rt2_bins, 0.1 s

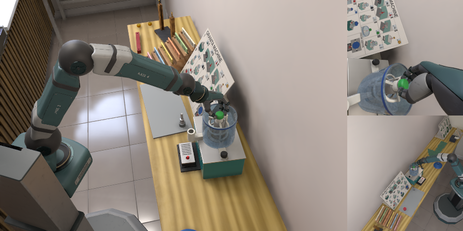R 413 -516 1068, -16 -26 -95, 83 -56 2, 24, tips 18 40 121, 26 79 126, 5 79 128. Base. Camera -386 -654 1954, 63 25 -74, 31 -95 -6

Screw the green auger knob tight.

0 131 127 127 127 128 128 231 128 128 128 128 128 128 128 128 128 128 128 128
